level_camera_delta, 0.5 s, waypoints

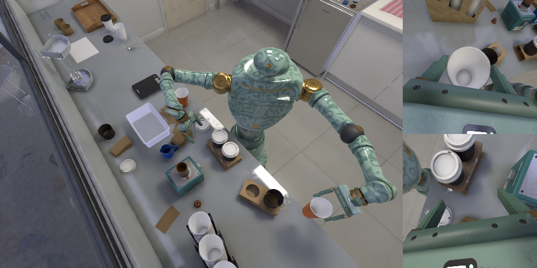R -77 995 572, 49 85 -20, -37 -1 -93, 110. L 459 925 156, -76 64 -15, -19 0 98, 88. Base. Camera 1199, -4 87 49, 100 5 0

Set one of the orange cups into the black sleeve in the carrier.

R490600643501454496500 L491508514501507499499 B500500500
